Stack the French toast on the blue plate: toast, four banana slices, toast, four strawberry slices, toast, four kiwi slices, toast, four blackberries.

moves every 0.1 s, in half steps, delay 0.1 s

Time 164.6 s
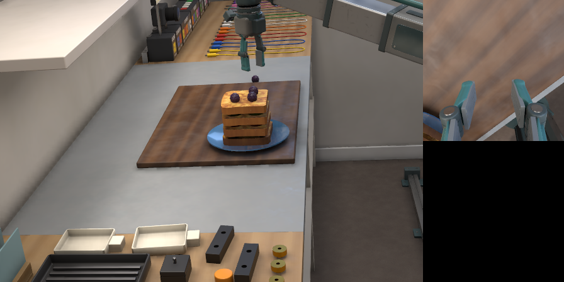C523 R512643719500600500578500562040e532592704

R504540628
R504542628
R505540627
R506540624
R505536618
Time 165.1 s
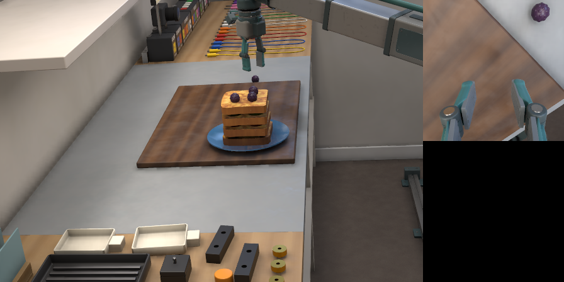C523 R513652746500600500578500562040e531599729

R505534607
R503528590
R503524572
R503514546
hold
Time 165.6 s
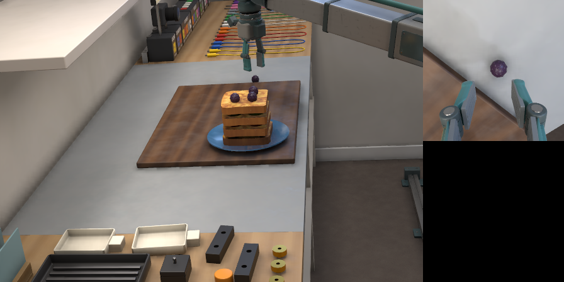C523 R514658765500600500578500562040e531604747

hold
hold
R499522498
R499544498
R499556498
R500552500
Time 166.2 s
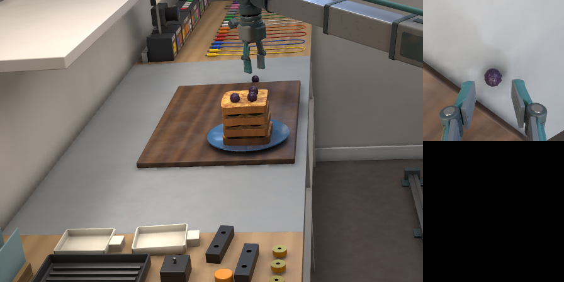C523 R514662766500600500578500562040e531609747

R500532500
hold
hold
hold
R500500500500500500479
hold
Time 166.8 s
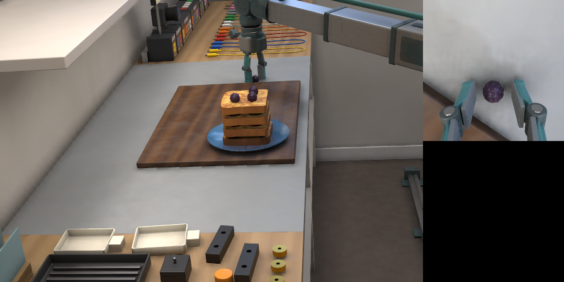C523 R514668766500600500578500562040e531613747

hold
hold
hold
hold
R500496500
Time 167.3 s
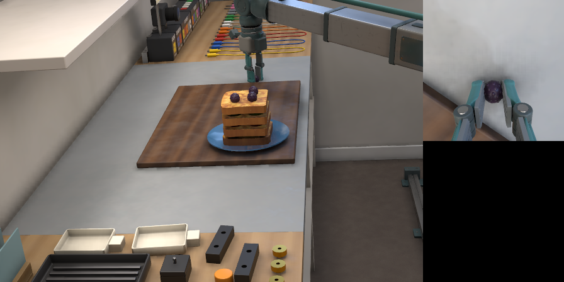C523 R514668766500600500578500562019e531613747

R499472498
R498444492
R495424467
R492418435
R487430403
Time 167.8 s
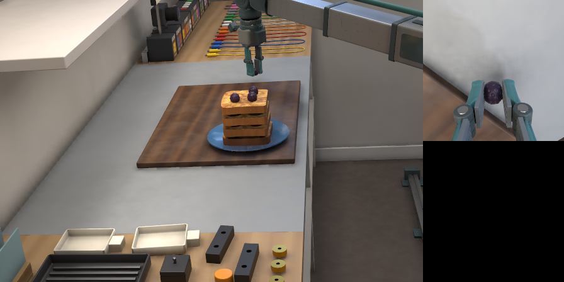C523 R513658763500600500578500562019e530603742

R486444382
R483456372
R484460369
R485460371
R485462371
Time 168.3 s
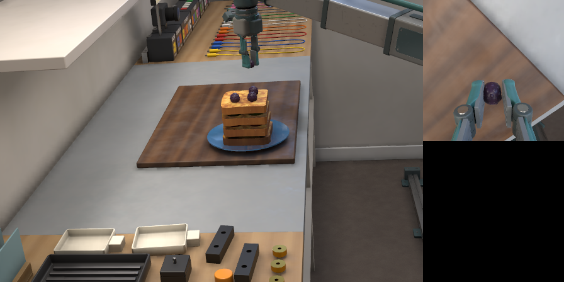C523 R510647737500600501578500562019e528594718

R482460370
R482460370
R482462370
R485462371
R485462371
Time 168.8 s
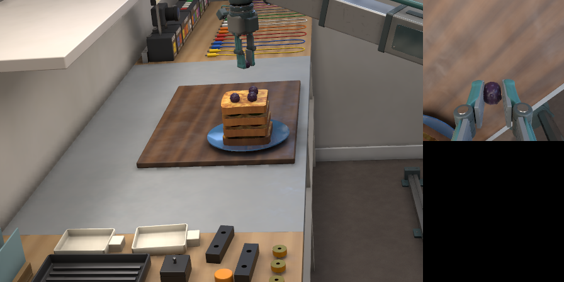C523 R506638709500600501578500562019e526587692

R482460370
R482460370
R482464370
R484470369
R483480368
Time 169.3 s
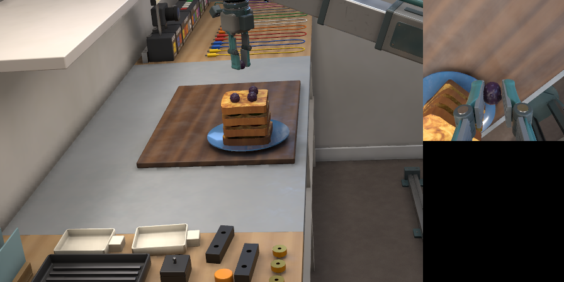C523 R503630681500600501578500562019e524580668

R484490369
R486500377
R488520401
R490538427
R495548458
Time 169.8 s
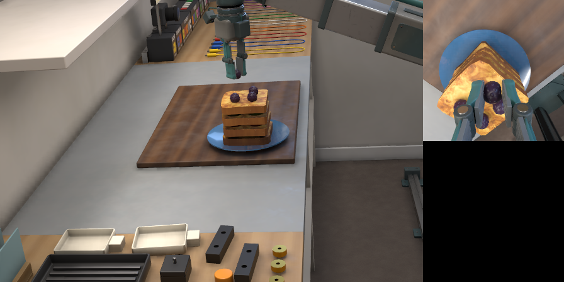C523 R500630655500600501578500562019e522582647

R496546479
R499532494
R500516500
hold
hold
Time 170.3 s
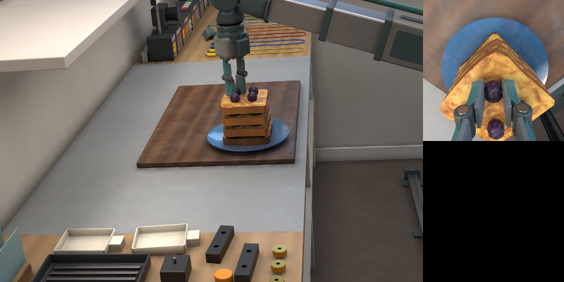C523 R499637651500600500578500562019e522587645

hold
R500500500500500500540
R500500500500500500540
R500500500500500500540
R500500500500500500540
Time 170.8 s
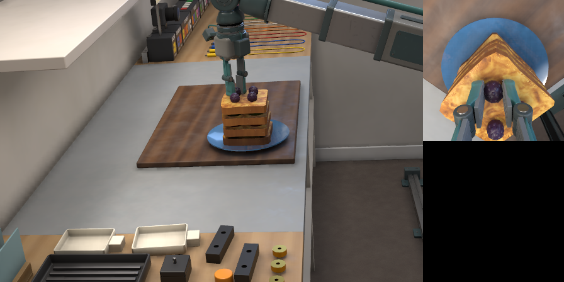C523 R499637651500600500578500562027e522587645

R500500500500500500538
hold
hold
hold
R500488500
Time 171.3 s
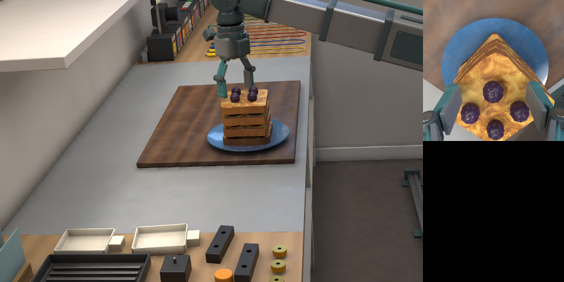C523 R499637651500600500578500562070e522587645

R500466500
R500444513
R504428534
R505430563
R505444587
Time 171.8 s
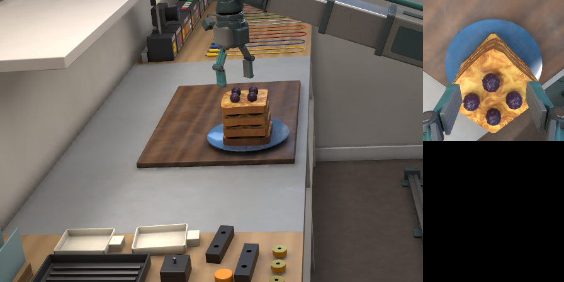C523 R499627654500600500578500562070e522577649

R507464599
R508476601
R508482592
R506484580
R504488565
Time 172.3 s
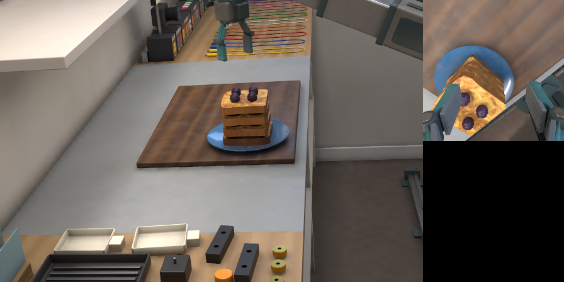C523 R501620675500600500578500562070e522572667

R504490552
R503494537
hold
hold
R501500502
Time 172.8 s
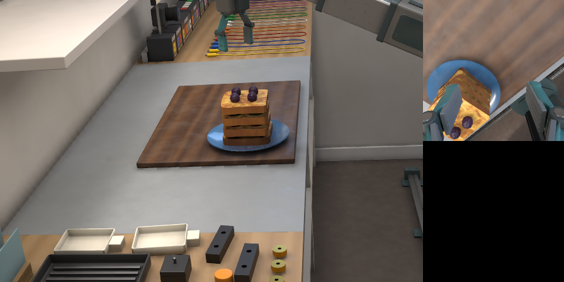C523 R501618684500600500578500562070e522570673

hold
hold
hold
hold
hold
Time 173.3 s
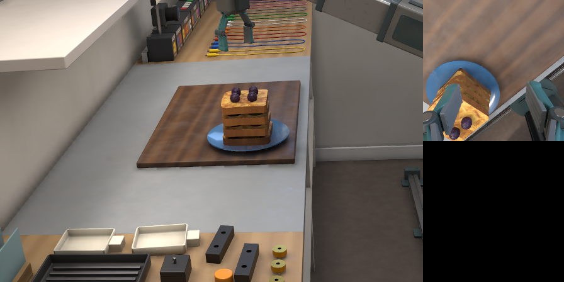C523 R502618684500600500578500562070e523570673

hold
hold
hold
hold
hold
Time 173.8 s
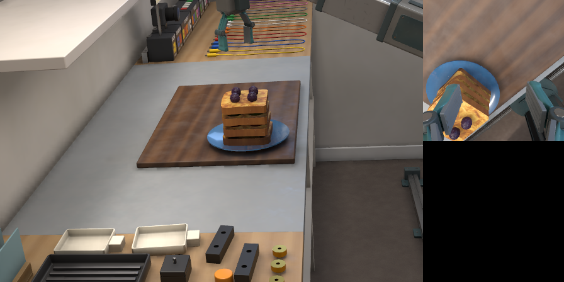C523 R502618684500600500578500562070e523570673

done
